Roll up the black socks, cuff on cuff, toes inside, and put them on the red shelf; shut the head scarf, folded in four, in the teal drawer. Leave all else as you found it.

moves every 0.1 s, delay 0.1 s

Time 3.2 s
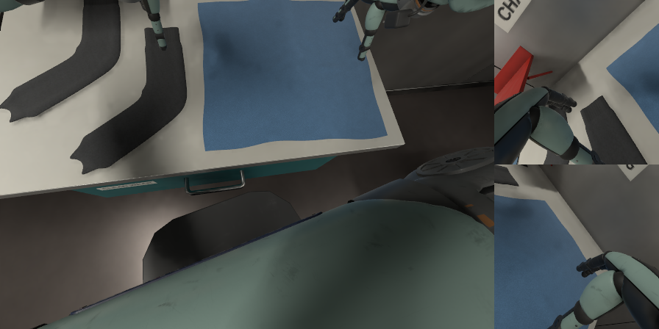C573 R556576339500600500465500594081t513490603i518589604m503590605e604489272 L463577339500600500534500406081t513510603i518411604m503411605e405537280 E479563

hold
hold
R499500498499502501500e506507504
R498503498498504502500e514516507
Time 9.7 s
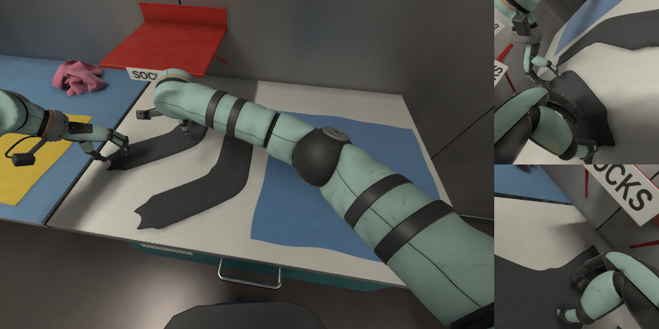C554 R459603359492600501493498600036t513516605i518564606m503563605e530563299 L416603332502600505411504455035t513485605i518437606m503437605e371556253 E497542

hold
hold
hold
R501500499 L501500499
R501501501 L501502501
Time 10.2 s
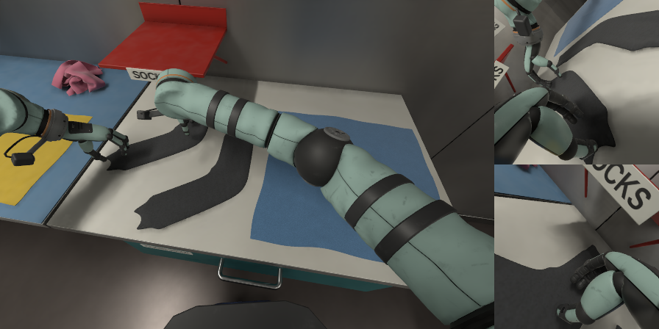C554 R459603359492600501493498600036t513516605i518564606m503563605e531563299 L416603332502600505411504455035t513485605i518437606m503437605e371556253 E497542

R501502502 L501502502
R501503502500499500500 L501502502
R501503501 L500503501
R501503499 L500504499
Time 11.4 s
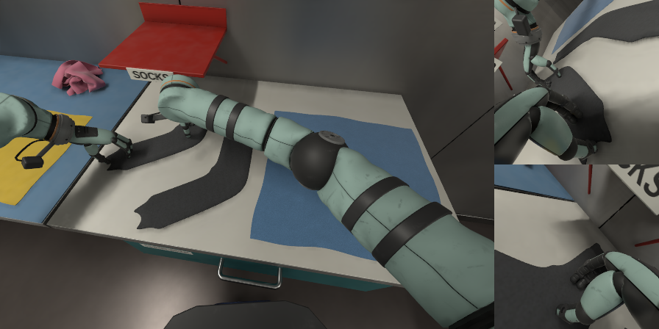C554 R459607361492600501492498600036t513515605i518564606m504563605e529564298 L416607334502600505411504455036t513485605i518437606m503437605e372558254 E497542

hold
hold
R502500499500500501500 L502500499
R502502499t500503500i500496500m500498500 L502501499t500496500i500504500m500503500
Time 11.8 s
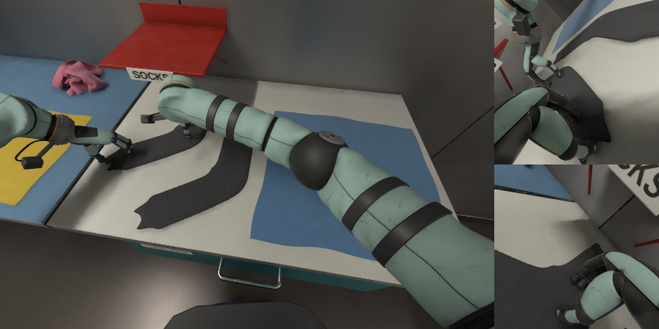C554 R459607360492600501492498600036t513515605i518564606m504563605e529564298 L416607333502600505411504455036t513485605i518436606m503437605e372558254 E497542

R502502497t500505500i500494500m500495500 L503501500499499500500t500494500i500506500m500505500
R502502496i500494500 L503501501
R502502497t500504500i500493499m500496500 L503501501500500500500t500494500i500506500m500505500
R501502497t499504500i500493499m500496500 L503501501t500494500i500506500m500505500
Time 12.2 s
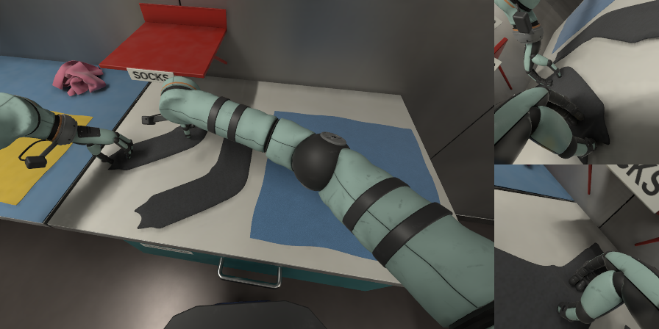C554 R459607360491600501492498600027t513519604i518558606m504559605e530565299 L417608334502600504411503455028t512482605i518441606m503441605e372559255 E497542

R501502497t499504500i500494500m500496501 L503501501t500494500i500506500m500505500
R502502497t499504500i500496500m500496500 L503501501t500494499i500507499m500505500
R502502496t500504500i500496500m500496500 L503501501t500494499i500507499m500505500
R502502496t500504500i500495500m500496500 L504501501t500494500i500506500m500505500
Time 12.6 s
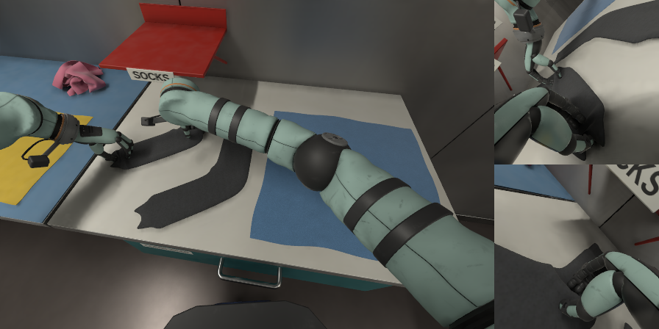C554 R459607359491600501492498600018t513523604i518552605m504554605e531565299 L418608335502600505411504455017t512477605i518448605m503447605e372559256 E497542

R502502496t499503500i500495500m500496500 L504501501i500505500m500505500
R501502496t499503500i500495500m500496501 L503501501t500496500i500505500m500505500
R501502496t499503500i500495500m500496501 L503501501t500494500i500505500m500505500
R501502496t499503501i500495500m500496501 L503501501t500493500i500505500m500505500
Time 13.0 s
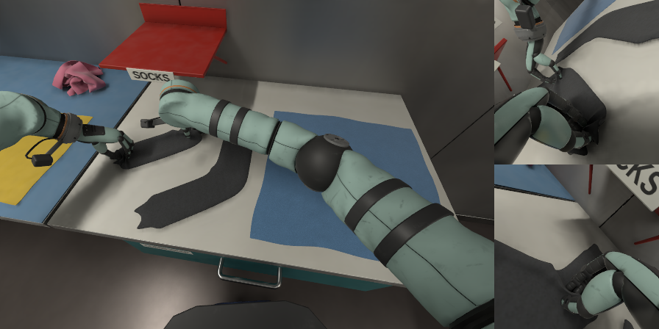C554 R459607358491600501492498600008t513528604i518546605m504549605e532566299 L419608335502600505411504455006t512472605i518454605m504453605e373560257 E497542

R501502496t499503500i500494499m500496500 L503501501i500505499m500505500
R501502496t499503500i500494498m500496500 L503501501t501492499i500505498m500505500
Rt499505500i500494498m500496500 Lt501490499i500505499m500505500
Rt499500500i500498499m500496500 L501501500m500505500
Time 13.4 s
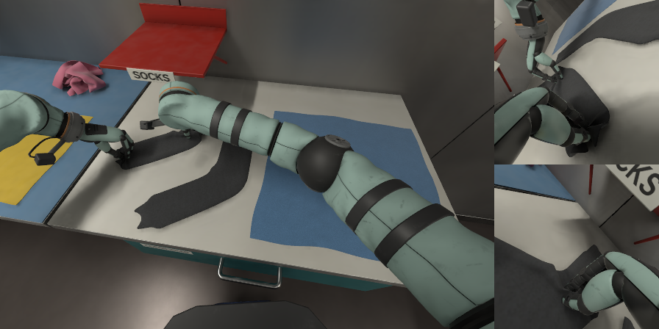C554 R459607356491600501492498600002t514530605i518543606m504545605e532567299 L420607336502600505411504455000t512470606i518458605m503458606e373560258 E497542

R501498499t499501499m500499500 L501497500t502486495i499505498m500503498
R501493499t500509497i498493498m500497499 L501492500t503476492i498512495m501507496
R501486499t501518493i498488495m500495497 L500486499t503471489i498516493m501509495
R502482498t502523491i498485493m500494496 L501482498
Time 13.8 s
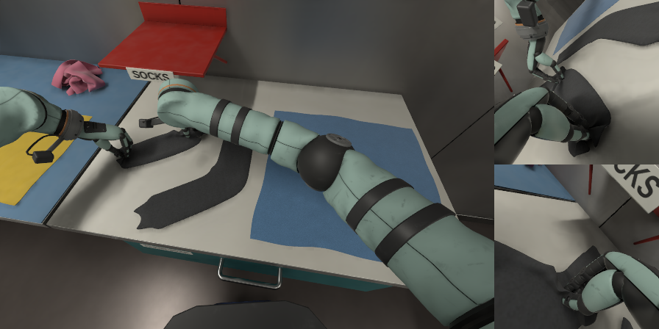C554 R459606356491600501492498600001t513530605i518543606m504544605e533566298 L421605335502600504411504455000t511467606i517458605m504459606e374559257 E497542

R502487497 L502486498
R502494498 Li499514493
R501498499
hold
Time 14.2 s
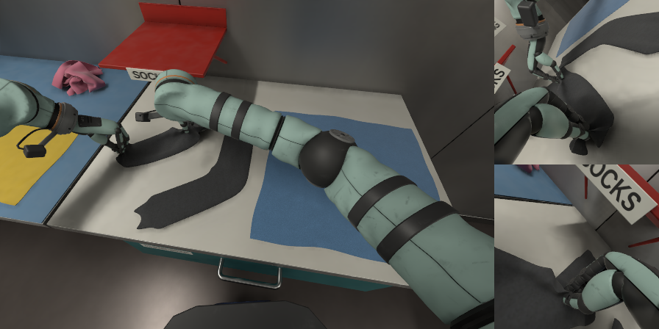C554 R459602356491600501492498600000t513531605i518543606m503544605e533565299 L421601336502600505411504455000t511467606i517460605m505459606e373557257 E497542

Lt504473489
hold
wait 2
R505493495502500500500 L505493495501500498500
R509486490504500501500 L509486490502500496500
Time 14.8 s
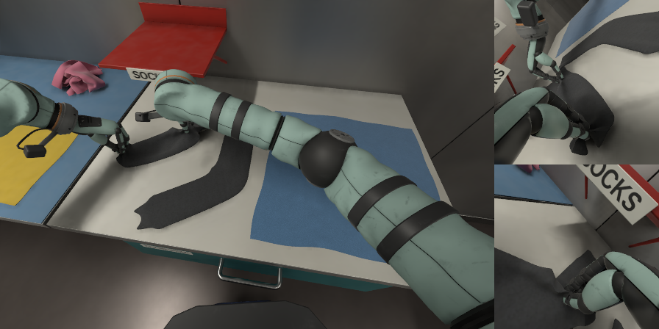C554 R459602356491600501492498600000t513531605i517543606m503544605e533565299 L421602336502600505411504455000t511466606i518460605m505459606e373557257 E497542

R515476484507500501500 L515476485503500494500
R521468480509500501500e527499507 L521469481504499492500
R524462481509501502500e528495507 L524465482504499492500
R525457485508503503500 L525464487504500492500
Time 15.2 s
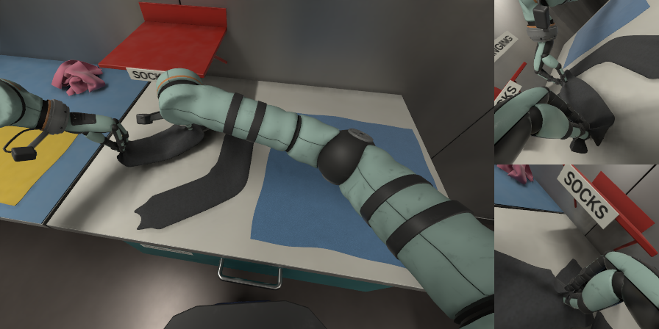C554 R464594351490599509492490599000t513531605i518543606m503544605e543566301 L426594331509599508412511455000t511466606i518460605m505459606e370553251 E497542

R525455491507504505500 L525465493504501492500
R525454497507505505500 L525466498503500493500
R524460505506505505500 L524472505502500494500
R523469513505504505500 L522478513502500495500
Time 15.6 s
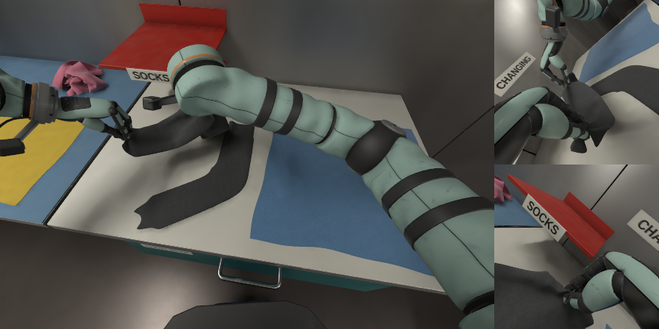C554 R475574347484596524498476597000t513531605i518543606m503544605e553563304 L438578327521597515414525456000t511466606i518460605m505459606e370549251 E497542

R521480522504504504500 L520485523502500496500
R520487528503504504500 L519491529502500497500
R519491531503504504500 L518493532502500497500
R517492529503503504500e510494501 L517494530
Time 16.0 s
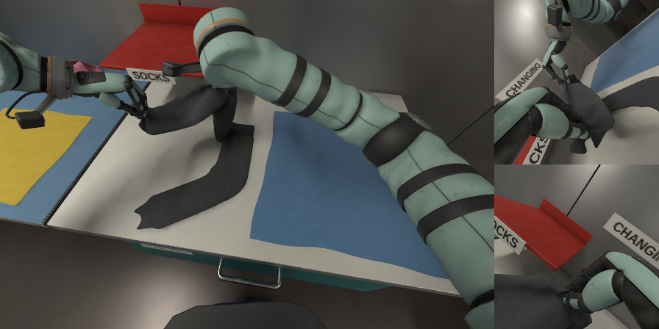C554 R484564356479593531506470595000t513531605i518543606m503544605e560560305 L446571337527595517416531456000t511466606i518460605m505459607e375552262 E497542

R514493522502502503500e508494501 L513495522501500499500
R510495514501502502500 L509496514502500499500
R505496506 L505497506
hold
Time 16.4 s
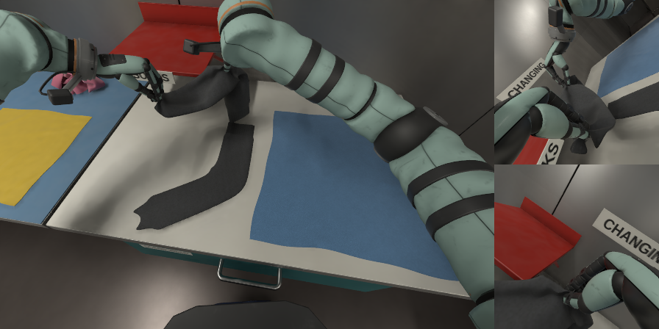C554 R489562366476591533511468594000t513531605i517543606m503544605e563557305 L452569346529594517416534457000t511466606i518460605m505458607e381554271 E497542

R501498498501500500500 L501499499
hold
R501499499
hold
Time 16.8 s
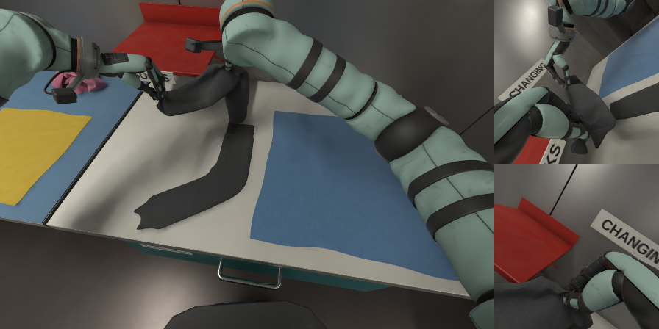C554 R490562367476591535512467594000t513531605i517543606m503544605e563557305 L452569348529594519416535457000t511466606i518460605m505458607e382554272 E497542

hold
hold
hold
hold
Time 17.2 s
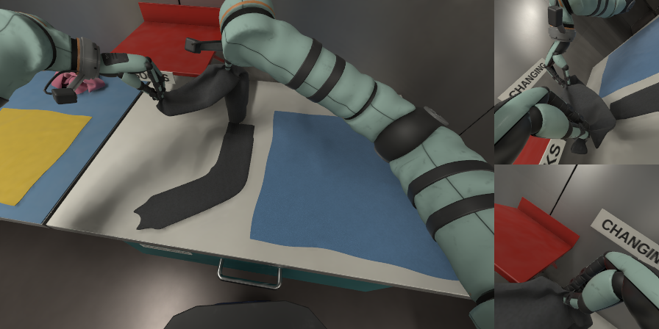C554 R490562367476591534512467594000t513531605i517543606m503544605e563557305 L452569348529594519416535457000t511466606i518460605m505458607e382554272 E497542

R501505496 L500501496
R501511492499500500500 L500504492499500501500
R500518487498500500500 L500508486499500502500
R501524482497499500500 L500511481499500503500
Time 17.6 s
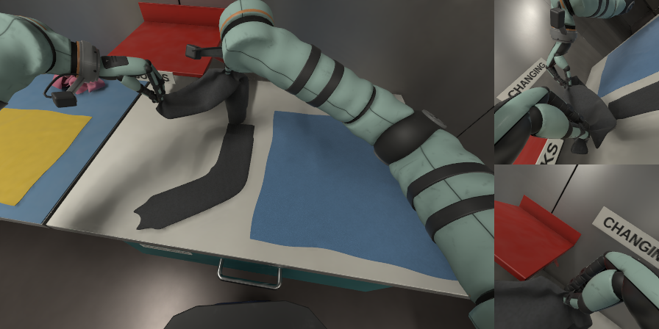C554 R490565366476591534511468594000t513531605i517543606m503544605e564559304 L452570346529594518416534457000t511466606i518460605m505458607e381555271 E497542

R501528475495498498500 L501513475498500504500e491495488
R502529470494498497500 L503513470497500505500
R503530468493498497500e507516495 L504514467497500505500
R503529469493497497500 L504514467497500506500
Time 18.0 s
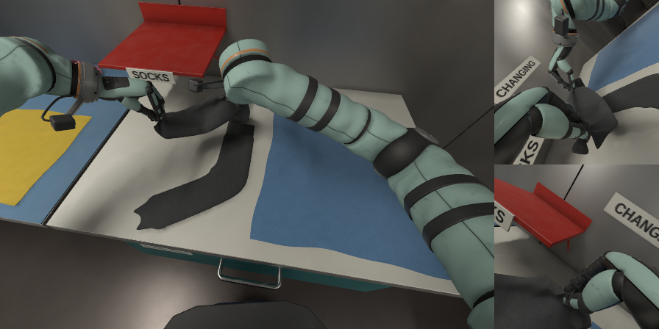C554 R490577356478594527509474596000t513531605i517543606m503544605e566567302 L452577336523596516415528456000t511466606i518460605m505458607e376553264 E497542

R501528470492496496500 L506514466496500506500
R500527471492496495500 L508514465496500507500
R500526472492496495500 L509514464495501507500
R499524473491495495500 L511514464495501507500
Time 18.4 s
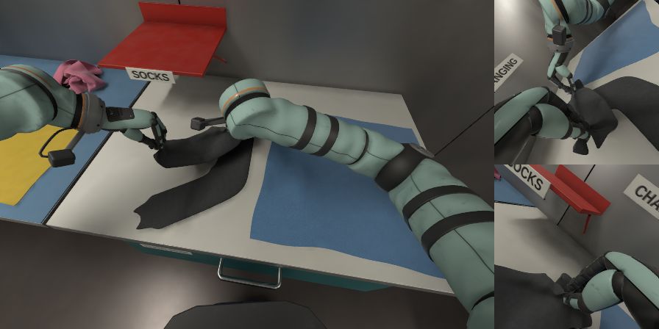C554 R490590342482597516502484599000t513531605i517543605m503544605e568574300 L454584321514598512413518454000t511466606i518460605m505458607e373549258 E497542

R499525473491494495500 L511514463496500508500
R499524474491495495500 L511513464496500508500
R500519478493496496500 L509510471496500506500
R500513484494497497500t502521491m501494497 L506507479497500504500
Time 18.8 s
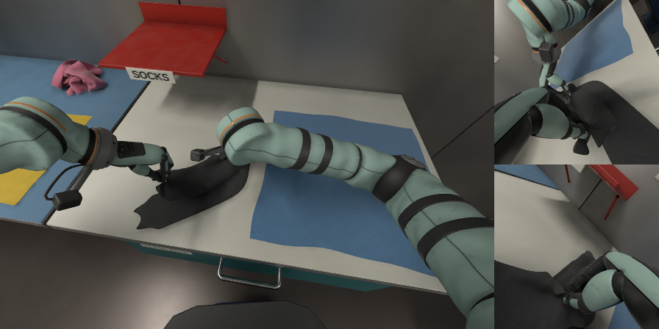C554 R490602331489599502494497600000t513531605i517542605m503544605e568579298 L458590305502600506411505454000t511466606i518460605m505458607e372547257 E497542

R500506489490498498500t501512495i500494497m501500499 L502503488499501501500
R501501490487498499500t500495499i500510500m500513501 L499500494500501499500
R502499490491499500500t500483500i500519501m500517501 L493500495
R503498490497500500500t500480500i499523500m500516500 L490502494
